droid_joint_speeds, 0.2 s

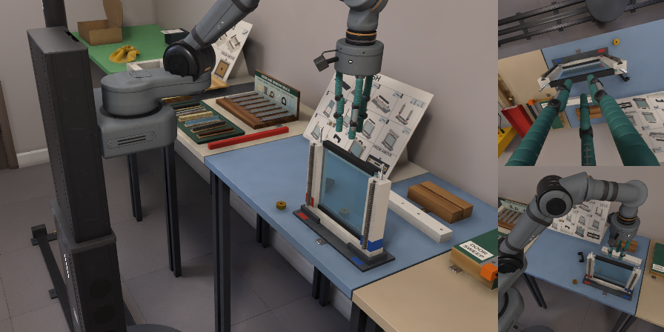R joints 6 49 35 69 -27 92 -113, 460 -365 298, 0 1 -100, -51 86 1, 38. Torso joints 872. Base. Camera -292 -1225 769, 44 78 -45, 87 -49 1

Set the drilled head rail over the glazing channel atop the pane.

[0.08, -0.06, 0.06, -0.08, -0.01, 0.05, -0.04, 0.71, 0.000, 0.000, -0.058, 0.00]
